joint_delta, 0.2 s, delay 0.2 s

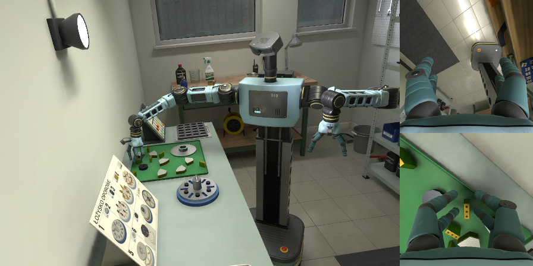R joints 67 88 -85 60 -80 63 -96, 393 -691 44, 18 -8 -98, -39 -92 0, 28, tips 19 -22 131, 19 22 131, -19 22 132, -19 -22 131. L joints 140 86 -125 135 -77 98 -41, 331 299 208, 0 0 -100, 0 -100 0, 112, tips 19 66 131, 19 -66 131, -19 -66 131, -19 66 131. Torso joints 727. Base. Camera 1500 289 783, -82 -41 -40, -41 91 -8

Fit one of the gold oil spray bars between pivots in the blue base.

R495497497496504493498492t500507500i500493500m500492500r500508501 B500500500
